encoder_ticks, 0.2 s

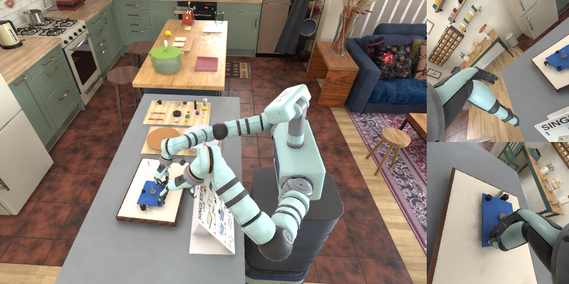R joints 85 15 -43 52 86 -89 25, 637 31 81, -11 -12 -99, 68 71 -16, 6, tips 13 28 104, 19 44 105, 6 51 106. L joints 114 89 -62 99 129 -118 87, 496 333 391, 0 0 -100, -98 -20 0, 81, tips 13 10 103, 18 -89 104, 3 -90 105. Torso joints 211. Base. Camera 365 821 1089, 3 -74 -68, -100 -5 1
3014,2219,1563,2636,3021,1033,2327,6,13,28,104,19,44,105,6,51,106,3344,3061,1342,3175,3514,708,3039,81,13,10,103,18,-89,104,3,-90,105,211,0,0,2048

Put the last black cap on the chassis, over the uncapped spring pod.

3009,2218,1562,2635,3017,1038,2322,0,13,31,104,19,44,105,5,46,104,3344,3061,1342,3174,3514,709,3038,81,13,10,103,18,-89,104,3,-90,105,211,0,0,2048
